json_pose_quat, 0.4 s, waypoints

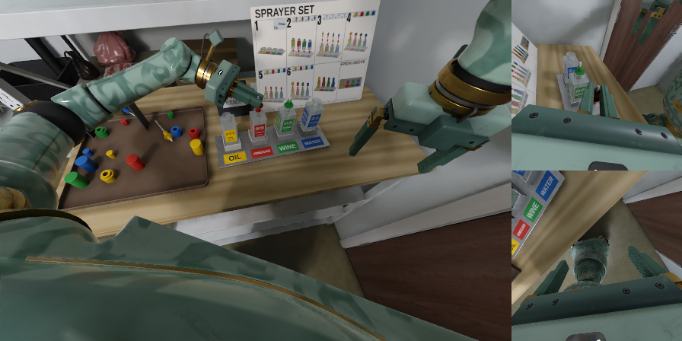R 398 -156 201, -1 0 -100, 0 -100 0, 110. L 519 134 163, 3 -95 -32, -100 -4 0, 12. Base. Head 18 60. Camera 154 21 457, 48 15 -87, 31 -95 0
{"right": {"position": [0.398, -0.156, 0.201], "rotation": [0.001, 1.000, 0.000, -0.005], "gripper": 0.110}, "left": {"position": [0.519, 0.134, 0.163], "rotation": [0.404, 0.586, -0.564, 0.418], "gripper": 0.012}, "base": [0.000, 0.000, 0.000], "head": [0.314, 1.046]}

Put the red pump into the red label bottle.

{"left": {"position": [0.519, 0.134, 0.148], "rotation": [0.403, 0.587, -0.564, 0.417], "gripper": 0.000}}
